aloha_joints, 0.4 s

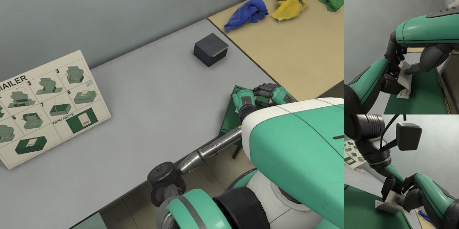R joints -52 40 28 133 -21 18 66, 377 -271 941, 69 36 -62, 56 27 78, 21, tips 15 32 124, 22 70 126, 4 67 127, -13 62 122, -27 64 109. L joints 48 -2 -80 97 -9 -70 68, 403 -251 893, 30 -28 -91, -84 38 -39, 8, tips 15 -36 124, 21 -59 126, 4 -58 125, -12 -58 122, -28 -61 109. Torso joints 268. Base. Camera 14 300 1777, 45 -26 -85, -47 -88 2
[0.832, -0.040, -1.397, 1.687, -0.152, -1.221, 1.194, 0.08, 0.015, -0.036, 0.124, 0.021, -0.059, 0.126, 0.004, -0.058, 0.125, -0.012, -0.058, 0.122, -0.028, -0.061, 0.109, -0.915, 0.705, 0.490, 2.320, -0.369, 0.316, 1.147, 0.22, 0.015, 0.032, 0.124, 0.022, 0.070, 0.126, 0.004, 0.067, 0.127, -0.013, 0.062, 0.122, -0.027, 0.064, 0.109, 0.268, 0.000, 0.000, 0.000]

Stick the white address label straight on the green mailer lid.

[0.867, -0.038, -1.429, 1.682, -0.144, -1.228, 1.199, 0.07, 0.015, -0.035, 0.124, 0.021, -0.058, 0.126, 0.004, -0.058, 0.125, -0.013, -0.058, 0.122, -0.028, -0.061, 0.109, -0.911, 0.725, 0.485, 2.327, -0.371, 0.295, 1.152, 0.23, 0.014, 0.032, 0.124, 0.023, 0.077, 0.128, 0.004, 0.063, 0.125, -0.013, 0.062, 0.122, -0.027, 0.064, 0.109, 0.267, 0.000, 0.000, 0.000]
